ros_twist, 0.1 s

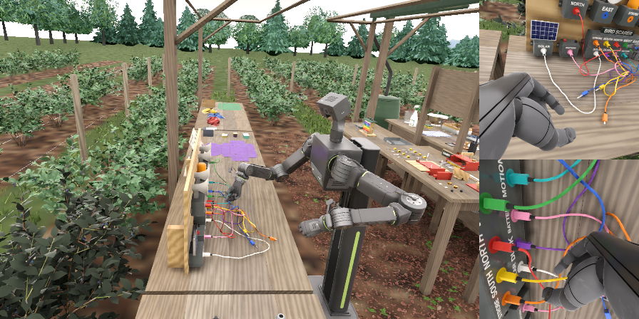R 596 -37 935, 62 75 -22, -10 -20 -97, 12, tips 13 22 104, 12 57 105, 5 36 62, -9 33 55, -18 33 50. L 270 373 1021, -5 -75 -66, -98 -9 18, 11, tips 13 -22 104, 13 -56 105, 5 -36 62, -8 -33 55, -18 -33 50. Base. Camera 653 1483 1739, -7 -93 -35, -100 6 5

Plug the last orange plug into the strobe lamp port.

right_twist: {linear: {x: -0.087, y: 0.094, z: -0.015}, angular: {x: -0.20, y: -0.76, z: 0.77}}
right_gripper: {position: 0.011}
right_thumb: {thumb_x: 0.000, thumb_y: 0.000, thumb_z: 0.000}
right_index: {index_x: 0.000, index_y: 0.000, index_z: 0.000}
right_middle: {middle_x: 0.000, middle_y: 0.000, middle_z: 0.000}
right_ring: {ring_x: 0.000, ring_y: 0.000, ring_z: 0.000}
right_little: {little_x: 0.000, little_y: 0.000, little_z: 0.000}
left_twist: {linear: {x: 0.000, y: 0.000, z: 0.000}, angular: {x: 0.00, y: 0.00, z: 0.00}}
left_gripper: {position: 0.012}
left_thumb: {thumb_x: 0.000, thumb_y: 0.000, thumb_z: 0.000}
left_index: {index_x: 0.000, index_y: 0.000, index_z: 0.000}
left_middle: {middle_x: 0.000, middle_y: 0.000, middle_z: 0.000}
left_ring: {ring_x: 0.000, ring_y: 0.000, ring_z: 0.000}
left_little: {little_x: 0.000, little_y: 0.000, little_z: 0.000}
cmd_vel: {linear: {x: 0.000, y: 0.000}, angular: {z: 0.00}}
